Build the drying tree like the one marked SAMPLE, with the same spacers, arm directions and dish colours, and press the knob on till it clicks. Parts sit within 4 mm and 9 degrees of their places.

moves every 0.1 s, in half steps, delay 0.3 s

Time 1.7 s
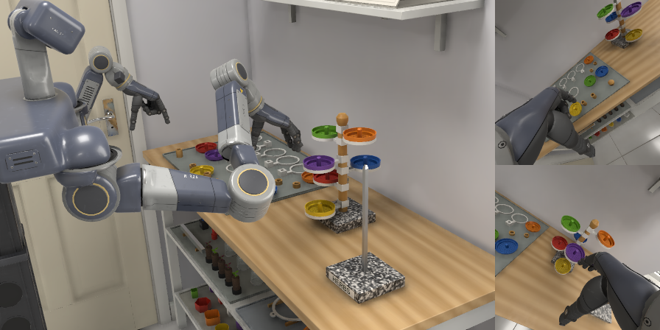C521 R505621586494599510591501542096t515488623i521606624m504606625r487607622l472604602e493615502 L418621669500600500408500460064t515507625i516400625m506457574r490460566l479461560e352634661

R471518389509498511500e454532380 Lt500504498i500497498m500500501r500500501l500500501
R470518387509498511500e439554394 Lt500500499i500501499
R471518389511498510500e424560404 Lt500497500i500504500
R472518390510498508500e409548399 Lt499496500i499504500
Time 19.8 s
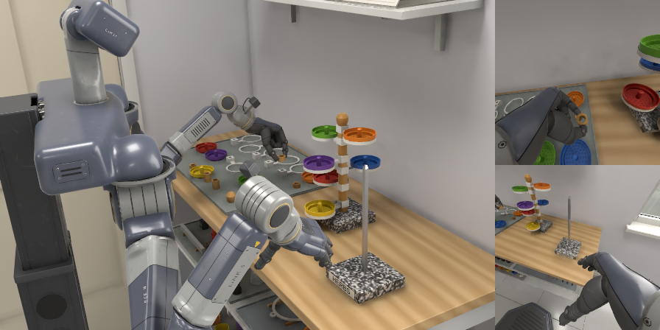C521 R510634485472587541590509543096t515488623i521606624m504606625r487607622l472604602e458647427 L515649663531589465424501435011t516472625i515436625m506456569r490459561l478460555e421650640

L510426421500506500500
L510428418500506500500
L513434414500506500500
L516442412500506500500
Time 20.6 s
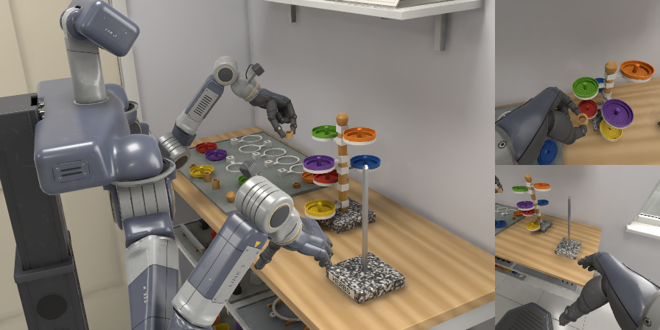C521 R510634485472587541590509543096t515488623i521606624m504606625r487607622l472604602e458647427 L521620627528589463419501441010t515472625i516436625m506456567r490458559l479459554e439634646

L538482401499508498500i500505499e563470473
L540488402500506500500t501495499i500504499e563468468
L540490402500506500500r500500501l500500501e563470461
L539490400499508498500m500500501e560474456
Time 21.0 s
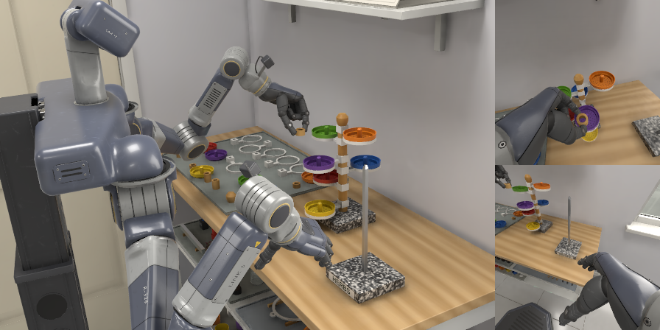C521 R510634485472587541590509543096t515488623i521606624m504606625r487607622l472604602e458647427 L528613605526588461416500446010t515472625i516436625m506456567r490458559l479459554e453626642

L540490402499508498500e558474452
L539490403500506500500e558472445
L539490403500506500500e555472440
L540488402499508498500e549472439
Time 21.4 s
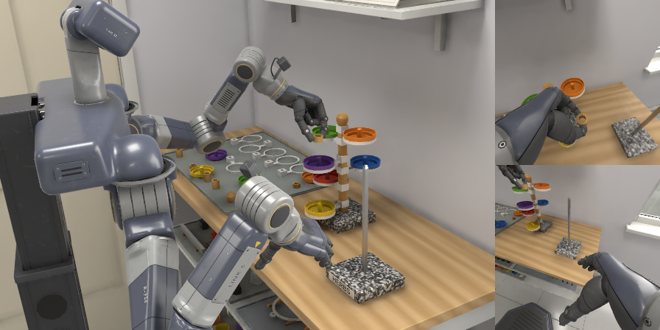C521 R510634485472587541590509543096t515488623i521606624m504606625r487607622l472604602e458647427 L537611584523588459413500450011t515472625i515436626m507456568r490458560l478459555e467620633

L539490403499508498500e544472438
L537490404499506498500e540472432
L535490412499506498500e534472434
L531492424499506498500
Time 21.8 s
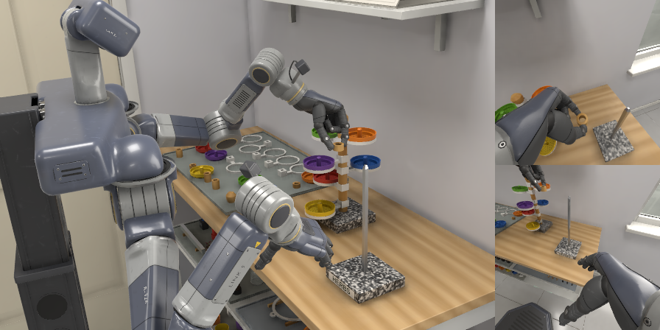C521 R510634485472587541590509543096t515488623i521606624m504606625r487607622l472604602e458647427 L547609562521588458411500455011t515472625i515436626m507456568r490458560l478459555e478613619

L519494448i501505499
L510496470t500494498i501506498
L504496488t500495499m500500499
L500498496500502500500t500496499i500505499
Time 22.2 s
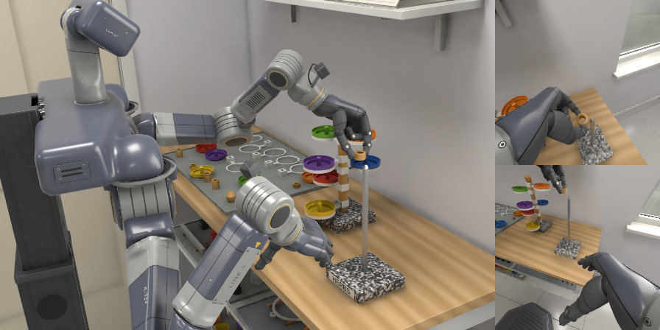C521 R510634485472587541590509543096t515488623i521606624m504606625r487607622l472604602e458647427 L554607543519588457409500459011t516472625i515436626m507456568r490458560l478459555e484608606

hold
Lm500500501
hold
hold
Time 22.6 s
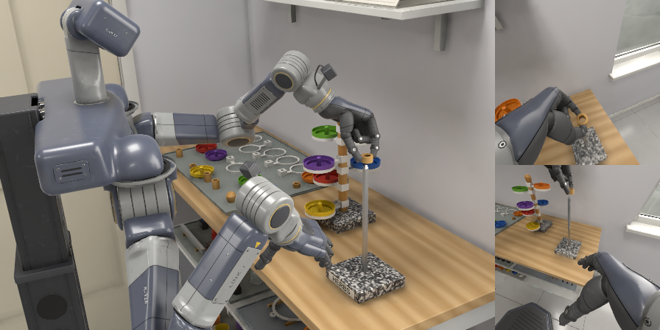C521 R510634485472587541590509543096t515488623i521606624m504606625r487607622l472604602e458647427 L556607540518588457408500460011t515472625i515436625m507456567r490458560l478459555e484608604

hold
hold
L496498505
hold
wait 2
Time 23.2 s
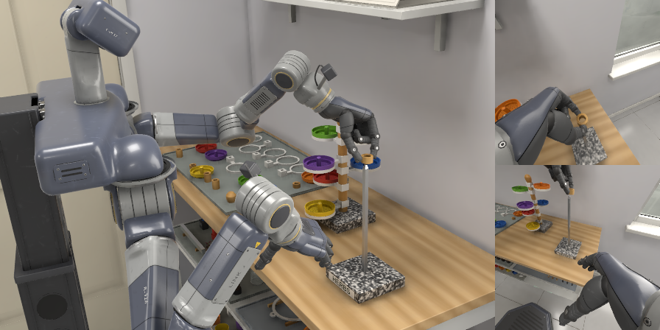C521 R510634485472587541590509543096t515488623i521606624m504606625r487607622l472604602e458647427 L556607541518588457408500460011t515472625i515436626m507457568r490458560l478459555e484608605

L497512507t501494499
L497524511i501506498m500500499
L496532509t501493498i501507498r499500499l500500499
L498536504m500499499
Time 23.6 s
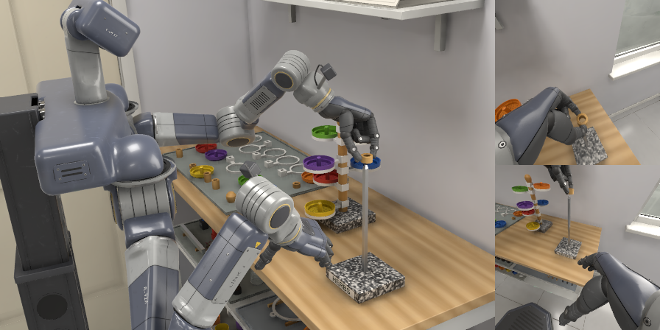C521 R510634485472587541590509543096t515488623i521606624m504606625r487607622l472604602e458647427 L556608541518588457408500460011t515472625i515436626m507457568r490458560l478459555e484608605

L498554501e492530510
L498574501t501492499e486542516
L499590503t501493499m500500499r500500499l501500499
L498598501i501504499
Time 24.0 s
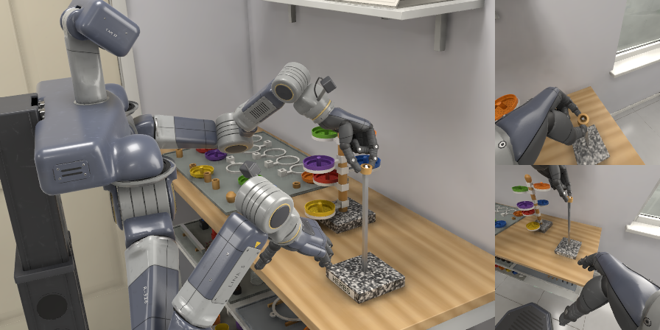C521 R510634485472587541590508543096t515488623i521606624m504606625r487607622l472604602e458647427 L555617542518588457408500460010t515472624i515438625m507456567r490458559l478459554e483614608

L498600501t501492498i501505499
L498600501i500504499e475554506
L498602501i500504499e474550507
L499602503e473550502
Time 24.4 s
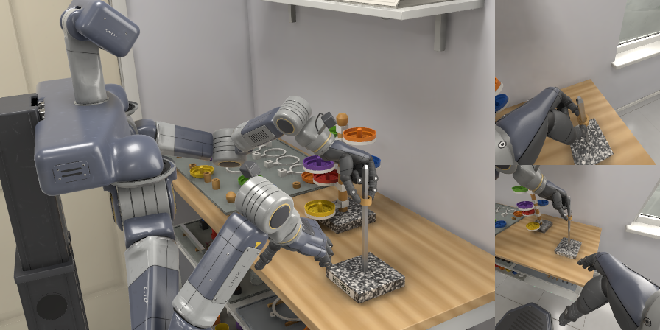C521 R510634485472587541590509543096t515488623i521606624m504606625r487607622l472604602e458647427 L555638542518588457408500460010t515472625i516438625m507456566r490458558l479459553e478628610

L499600503e473548498
L499596503e475542497
L498582501e478534495
L498564501e482526494
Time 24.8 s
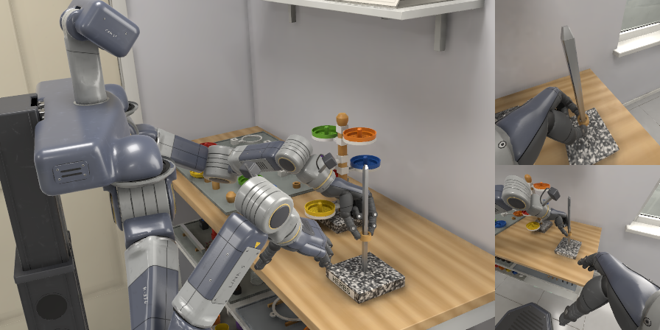C521 R510634485472587541590509543096t515488623i521606624m504606625r487607622l472604602e458647427 L555660542518588457408499460010t515472624i515438625m507456566r490458558l479459553e472638611

L498544501
L498528501
L498514501t502492498i501505499
Lt502491498i501506498
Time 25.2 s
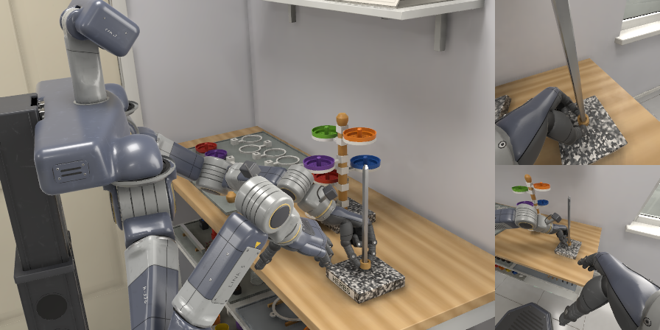C521 R510634485472587541590509543096t515488623i521606624m504606625r487607622l472604602e458647427 L555675542518588457408500460010t515472624i515438625m507456566r490458558l479459553e468645610

Lt501490498i501508498m500499498r500499499l500499499
Lt501489497i501509497r500499498
Lt501491498i501507498
L500504500t500497499i500502499m500501501r500501500l500501500
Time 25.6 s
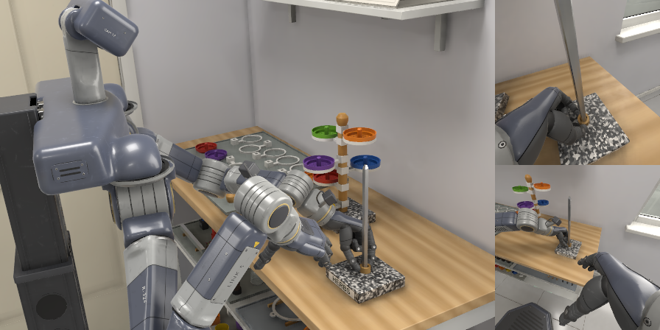C521 R510634485472587541590508543096t515488623i521606624m504606625r487607622l472604602e458647427 L555676542519588457408500460009t516471624i516439625m507456565r490458558l478459553e467645610

Lt500501500i500499500r500501501l500501501
L500502500t500502500i500497500
L497498502t500503500i500496500r500500501
L489484521t500504500i500495500
L477468543502498499500t499507500i500493500m500499503r500501504l501501502
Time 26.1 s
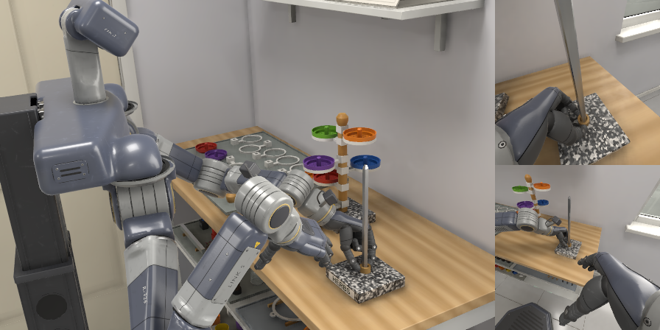C521 R510634485472587541590509543096t515488623i521606624m504606625r487607622l472604602e458647427 L556676542518588457408499460011t516473624i515438625m507456565r490459558l478459553e467645610

L458460566502490499500t499504500i500494500m500500506r500501504l501501504e467508546
L442464581500482500500m499501507r500501504e453516550
L431474585500472500500r500500504l500500503e445526544
L426480586500466500500i500499500m500500503r500500502e440530532
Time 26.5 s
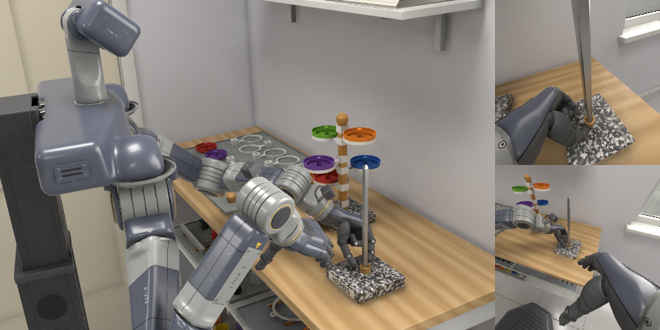C521 R510634485472587541590509543096t515488623i521606624m504606625r487607622l472604602e458647427 L553672549519589458409500458020t516478624i516431625m507456567r490459560l478460554e463646616

L425484584500464500500t500499500r500500502l500500502e439530526
L424486582500464500500r500500502e437528520
L423486585499464503500m500500501e440526516
L425486587499464503500l501500501e439524512
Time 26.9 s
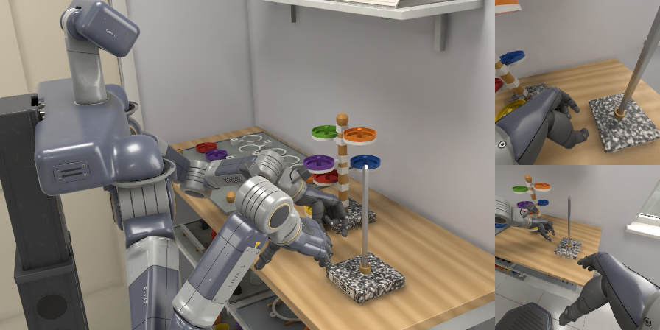C521 R510634485472587541590509543096t515488623i521606624m504606625r487607622l472604602e458647427 L539666567529588463420501440022t515479624i516428625m506457573r490460564l478461558e450653624

L430486588500464500500e440522509
L436488590500464500500e443518507
L444490596501464502500e448512507
L456492603501464502500e455508507
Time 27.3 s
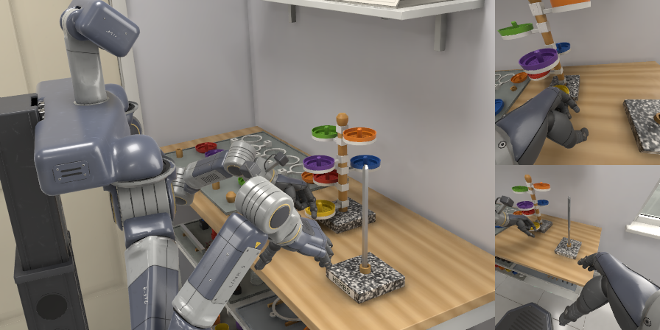C521 R510634485472587541590509543096t515488623i521606624m504606625r487607622l472604602e458647427 L523663586538588471439500421021t515479624i516428625m507457574r490460566l479461559e436658627

L470496608501464502500e463502509
L485498608501464502500e474498511
L500500610500468500500e487492513
L511502609500470500500i500498500e496488517
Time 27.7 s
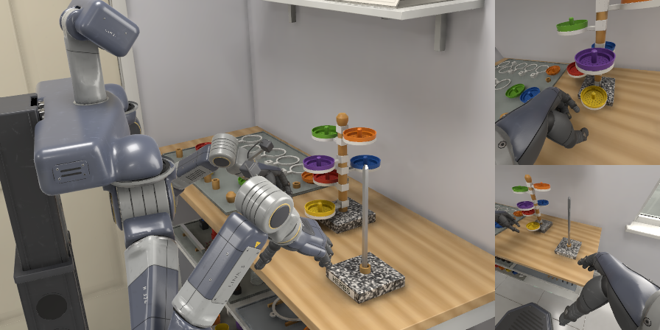C521 R510634485472587541590509543096t515488623i521606624m504606625r487607622l472604602e458647427 L513661608544588482462500407021t515478624i516428625m507457574r490460566l479461560e425660628

L515502608500470500500t500496499i500503500m500500499r500500499l500500499e505484520
L517502607502472499500t499500500i500501500m499500500l500501500e511480521
L519504606502472499500t500496500i500503500l500500499e515478521
L520502608500472500500t500502501i500499501m500500501l500500501e520476521
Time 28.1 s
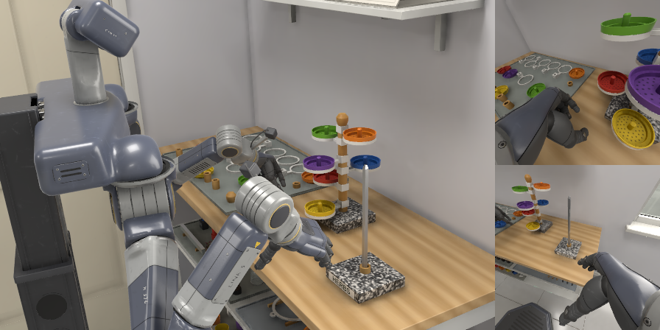C521 R510634485472587541590509543096t515488623i521606624m504606625r487607622l472604602e458647427 L514662632546588493486499401022t515478624i516427625m507457574r490460566l479461560e424658631

L522502607500472500500e524474520
L521504605502472499500r500500501e527470521
L521504605502474499500t500501500e530468521
L520502608502474499500i499500500e535466518
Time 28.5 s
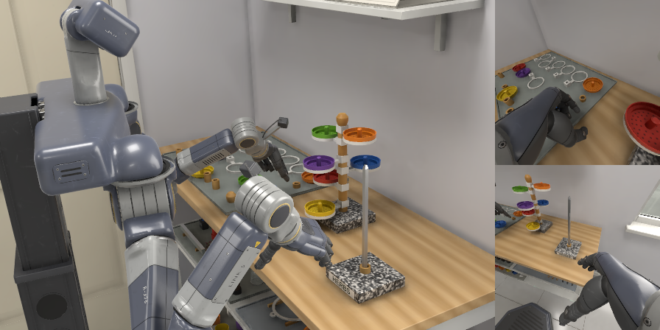C521 R510634485472587541590509543096t515488623i521606624m504606625r487607622l472604602e458647427 L518662656547588502507499400019t515477624i516428625m506457574r490460566l479461559e428653636

L521502602502474499500e541462517
L519502594502476499500e542460514
L515502573502480499500
L510500550502486499500
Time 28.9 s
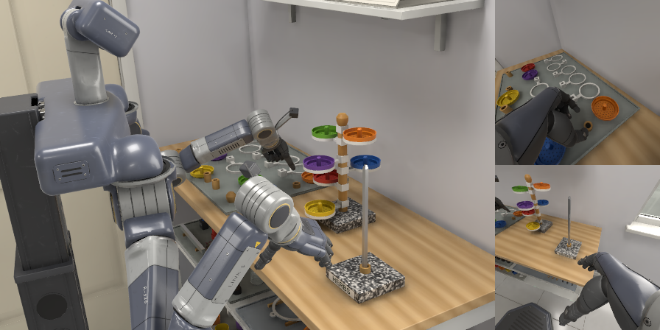C521 R510634485472587541590509543096t515488623i521606624m504606625r487607622l472604602e458647427 L523663680545588512527500404021t515478625i515428626m506457575r490460566l479461560e435645641

L503498524
L500498507
hold
hold
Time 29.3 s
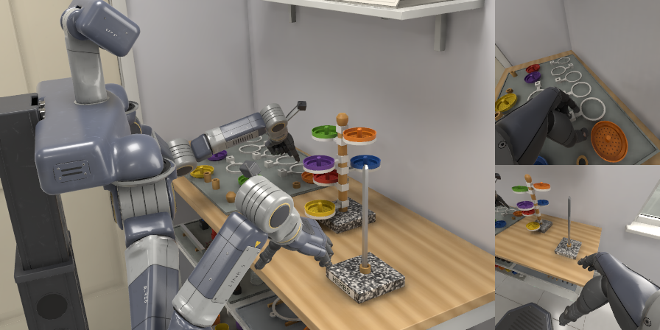C521 R510634485472587541590509543096t515488623i521606624m504606625r487607622l472604602e458647427 L526664694544588518539500408021t515478625i515428626m506457575r490460566l479461560e440640642

hold
hold
L498498497
L500498496
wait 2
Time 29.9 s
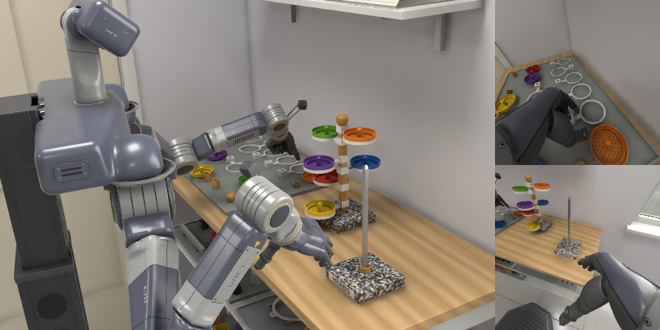C521 R510634485472587541590509543096t515488623i521606624m504606625r487607622l472604602e458647427 L527664695544588518539500408021t515478625i515428626m506457575r490460566l479461560e440640642

hold
B500502500
B498510501
B495521502
B493532503
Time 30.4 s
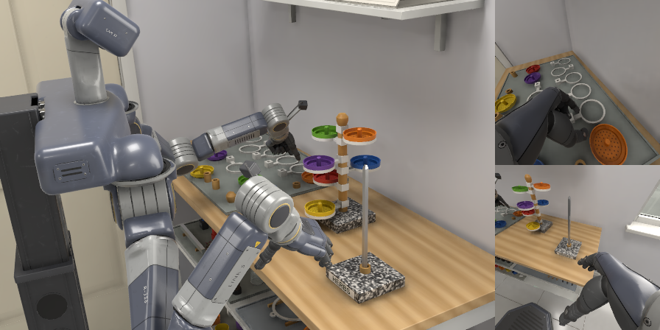C521 R510634485472587541590509543096t515488623i521606624m504606625r487607622l472604602e458647427 L527664694544588518539500408021t515478625i515428626m506457575r490460566l479461560e441640642

B491541503
B489549504
B487556505
B487561506
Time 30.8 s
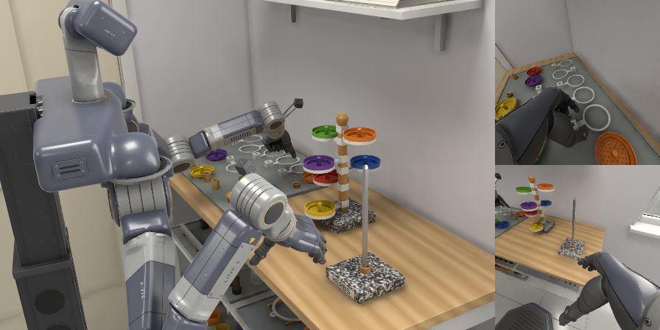C521 R505634494472587541590509544096t515488623i521606624m504606625r487607622l472604602e452647438 L520664703544588519539501408021t515478625i515428626m506457575r490460566l479461560e433640653

B486563506
B486564506
B486564505
B486562505
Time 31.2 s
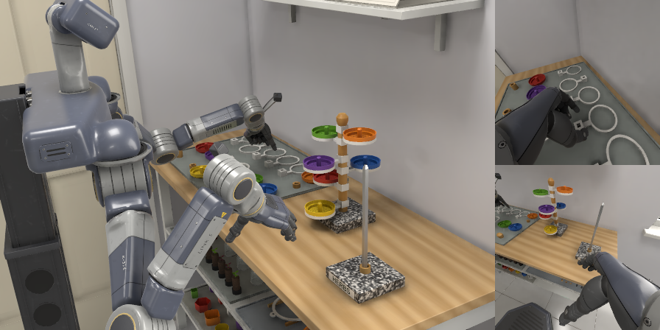C521 R492634518471587540589509545096t515488623i521606624m504606625r487607622l472604602e439647462 L504664727543588520541500409021t515478625i515428626m506457575r490460566l479461560e417640676

B487557505
B489550505
B491542504
B492534503
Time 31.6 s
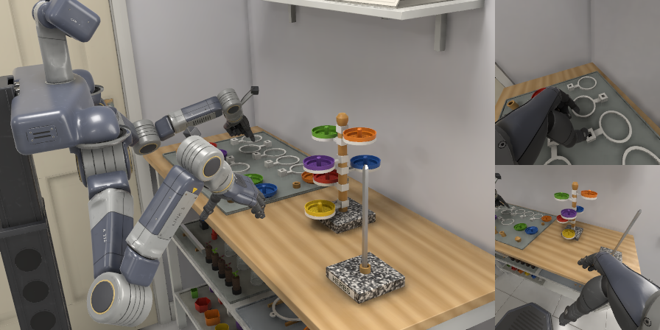C521 R477634544471587539588509547096t515488623i521606624m504606625r487607622l472604602e426647486 L486664753543588520542500409021t515478625i515428626m506457575r490460566l479461560e400640700

B494524502
B497513501
hold
hold
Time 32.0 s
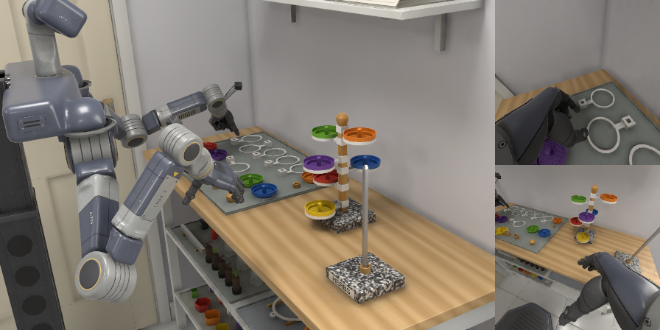C521 R468634560470587539588509547096t515488623i521606624m504606625r487607622l472604602e418647499 L474664770543588520543500410021t515478625i515428626m506457575r490460566l479461560e390640713

hold
hold
hold
hold
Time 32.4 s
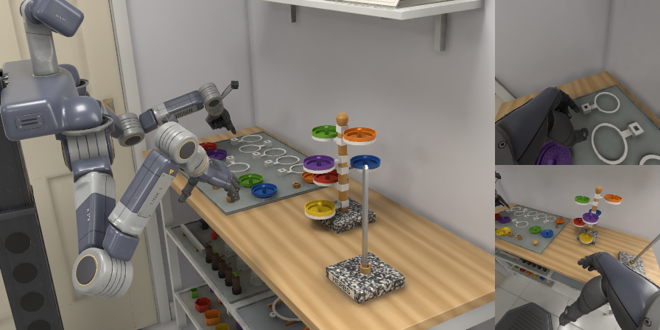C521 R467634561470587539588509548096t515488623i521606624m504606625r487607622l472604602e418647500 L473664770543588521543500410021t515478625i515428626m506457575r490460566l479461560e390640714

L497500499
hold
hold
hold
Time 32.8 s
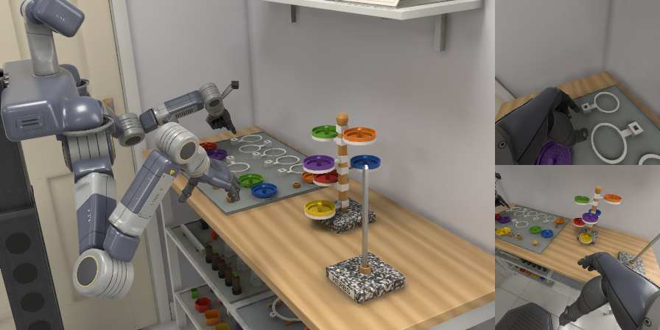C521 R467634561470587539588509548096t515488623i521606624m504606625r487607622l472604602e418647500 L473664771543588521543500410021t515478625i515428626m506457575r490460566l479461560e390640714

L492506517
L487514536
L485520552
L484522557
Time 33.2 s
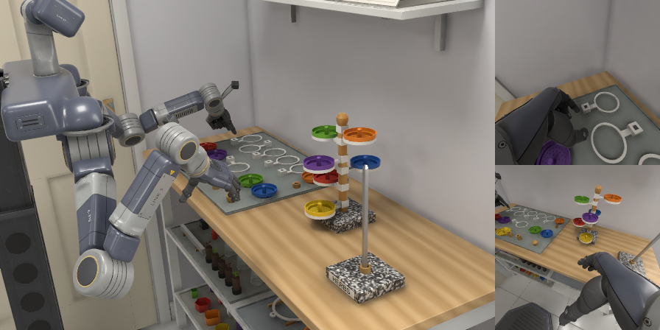C521 R467634561470587539588509548096t515488623i521606624m504606625r487607622l472604602e417647500 L473664771543588521543500410021t515478625i515428626m506457575r490460566l479461560e389640714

L485518547500498500500
L488512531
L493504516500500500500
L497500507
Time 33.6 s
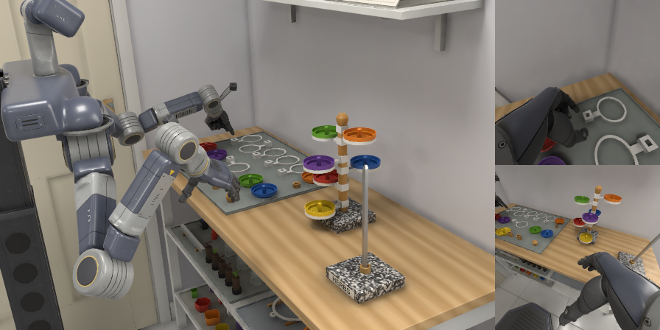C521 R467634561470587539588509548096t515488623i521606624m504606625r487607622l472604602e417647500 L470669782543588520543500410021t515478625i515428626m506457575r490460566l479461560e389639715

hold
hold
L508514505
L515528509
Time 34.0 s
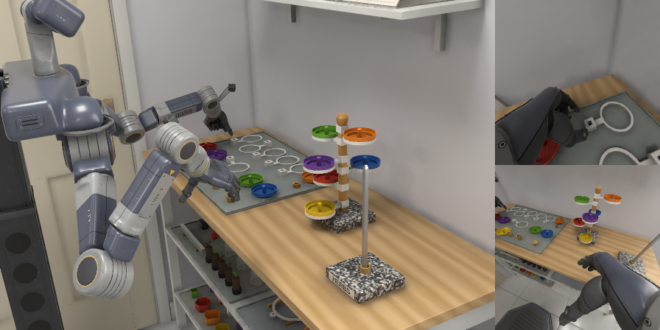C521 R467634561470587539588509548096t515488623i521606624m504606625r487607622l472604602e417647500 L469670786542588520544500410021t515478625i515428626m506457575r490460566l479461560e389638715

L518534510
L515536509t500495500i500506500
L510532505t500494500i500507500
L505526504i500507500
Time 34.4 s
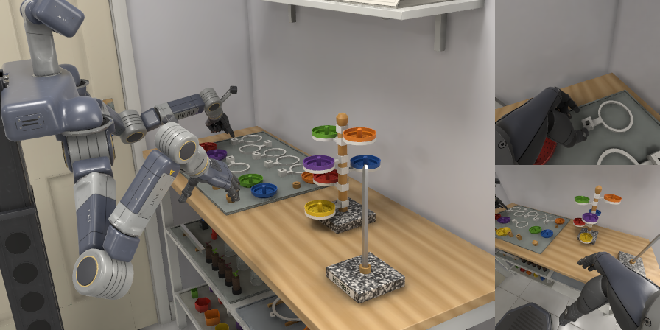C521 R467634561470587539588509548096t515488623i521606624m504606625r487607622l472604602e417647500 L471674787542588520544500410021t515478625i515428626m506457575r490460566l479461560e393637714

L499514503t500495500i501507500
L497504499t500495500i501507500
Lt500499499i500503499
L499500498t500492498i501509497m500500499r500500499l500500499
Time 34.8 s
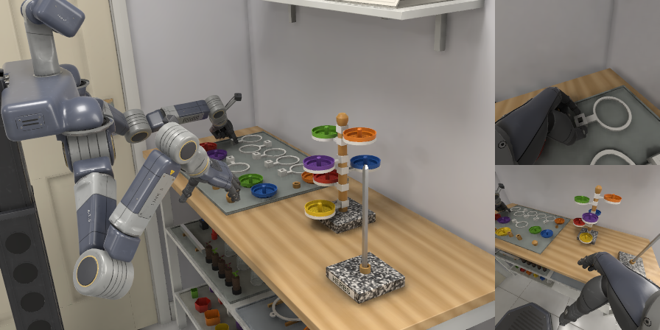C521 R467634561470587539588509548096t515488623i521606624m504606625r487607622l472604602e417647500 L474681789542588520544500410012t515473625i515435626m506457575r490460566l479461560e396637713

Lt501485495i502515494m500500497r500500497l500500497
Lt501480494i503519493l501500497
Li503518494m500500497r500500497
L497494499t502481494m500500497r500500497l501499497
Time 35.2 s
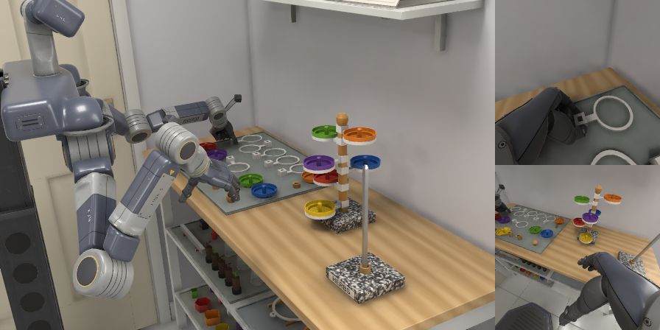C521 R467634561470587539588509548096t515488623i521606624m504606625r487607622l472604602e417647500 L474681789542588520544500410010t515472624i515438626m506456574r490460566l479461560e396637713

L497472499m500500497r500500497e496488509
L499444494500502500500m500500497r500500497l500500498
L502428468500508500500m500500497r500500497l500500498
L507428439500514500500
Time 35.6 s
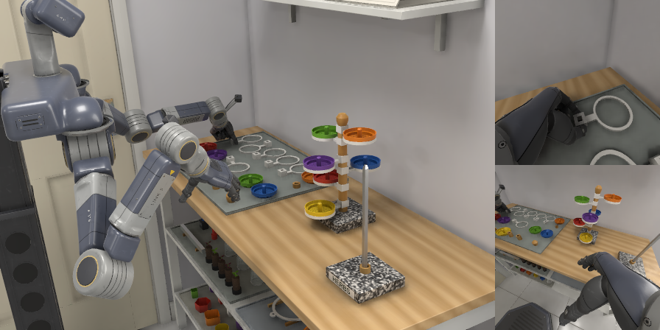C521 R467634561470587539588509548096t515488623i521606624m504606625r487607622l472604602e417647500 L474681789542588520544500410009t515471624i515438626m506456570r490460562l479460556e396636714

L511438415500520500500i503519493m500500497r500499497l500499498
L514446404500524500500e477516500
L514450404500526500500m500500497l500499498
L515448403500528500500
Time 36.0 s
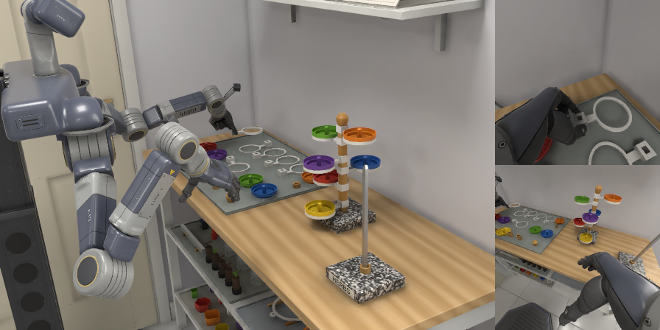C521 R467634561470587539588509548096t515488623i521606624m504606625r487607622l472604602e417647500 L475666780544588518537500407009t515471624i515438626m507456567r490460559l479460553e391638715

L516446405498530501500m500499498r499499499l500499499
L517444407498532501500e502494503
L520442407500532500500e506486506
L518440408500532500500r500498499e512484504
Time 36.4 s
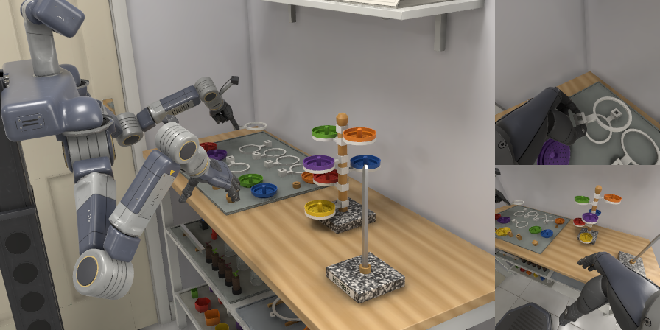C521 R467634561470587539588509548096t515488623i521606624m504606625r487607622l472604602e418647500 L479655759547588509518500402009t515471624i515438626m507456564r490459557l478459551e388640715

L518438408500534500500e518482503
L520438410500534500500e524478504
L520440410497534499500e528474504
L518440411497532499500e532472502
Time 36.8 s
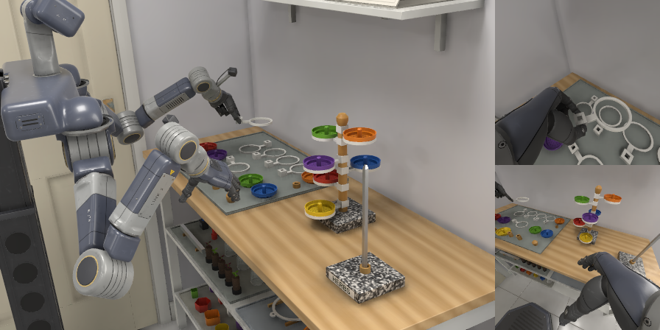C521 R467634561470587539588509548096t515488623i521606624m504606625r487607622l472604602e417647500 L483642738547588498494501400010t515471624i515438626m507455563r490457556l478458551e390637716

L519438413500532500500e537468498
L520438410500534500500e540462496
L520438410500534500500
L518438411500534500500
